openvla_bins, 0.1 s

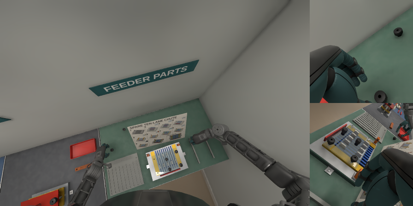R 301 280 807, 0 36 93, -93 35 -13, 28, tips 15 25 124, 24 68 125, 7 69 125, -10 40 66. L -371 375 849, 1 35 94, 29 89 -34, 35, tips 15 -22 125, 24 -72 126, 6 -72 125, -10 -41 65. Base. Head 0 69. Camera 992, 0 -36 -93

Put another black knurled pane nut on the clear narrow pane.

128 128 128 128 128 128 74 128 128 128 128 128 128 128 128 128 128 128 128 128 129 128 128 128 128 95 128 128 128 128 128 128 128 128 128 128 128 128 128 128 128 128 128
